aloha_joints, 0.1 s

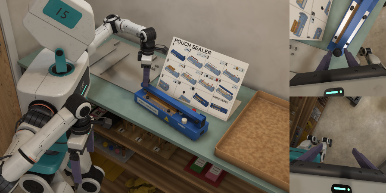R joints 162 78 -118 125 -53 115 -128, 260 -340 265, 0 0 -100, 0 -100 0, 128. L joints 93 76 -76 121 -80 104 -129, 356 343 136, 0 0 -100, 8 -100 0, 53. Torso joints 344. Base. Camera 581 -1134 1250, -12 77 -63, 98 18 3
[1.626, 1.334, -1.326, 2.116, -1.401, 1.819, -2.260, 0.42, 2.819, 1.356, -2.065, 2.182, -0.919, 2.014, -2.229, 1.00, 0.344, 0.000, 0.000, 0.000]

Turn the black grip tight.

[1.634, 1.329, -1.319, 2.111, -1.391, 1.832, -2.257, 0.42, 2.819, 1.357, -2.065, 2.182, -0.919, 2.015, -2.229, 1.00, 0.344, 0.000, 0.000, 0.000]
